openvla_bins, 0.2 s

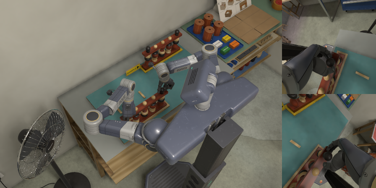R 134 -28 1766, -25 73 64, 68 -34 65, 46, tips 14 15 124, 24 76 126, 6 76 126, -10 41 63, -21 39 57. L -87 117 1662, -2 25 97, -3 -97 25, 36, tips 17 -21 124, 25 -70 125, 6 -74 126, -10 -43 56, -22 -41 51. Base. Camera 1650, 1 -57 -82

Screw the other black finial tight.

128 128 128 128 128 128 119 130 133 128 128 127 127 128 127 128 128 128 129 128 128 129 128 128 128 128 128 128 117 127 130 128 128 126 128 128 128 128 128 129 131 128 129 131 128 128 128
